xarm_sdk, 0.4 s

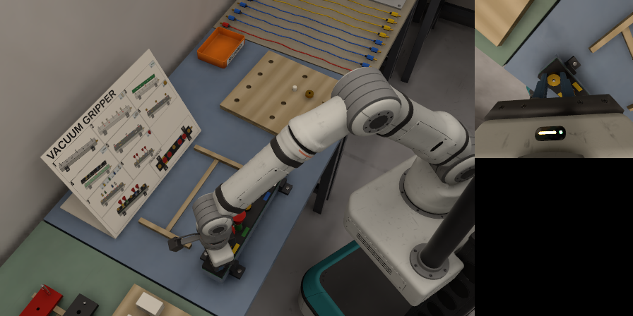R 205 563 77, 0 1 -100, 99 -15 0, 24. Base. Camera -238 788 1177, 49 -32 -81, -54 -84 0
arm.set_servo_cartesian([204.6, 563.0, 76.8, -180.0, -0.3, 81.3])
arm.set_gripper_position(186)
base.move(0.0, 0.0, 0.0)

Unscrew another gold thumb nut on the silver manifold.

arm.set_servo_cartesian([203.5, 561.5, 77.5, -180.2, 0.1, 133.2])
arm.set_gripper_position(0)
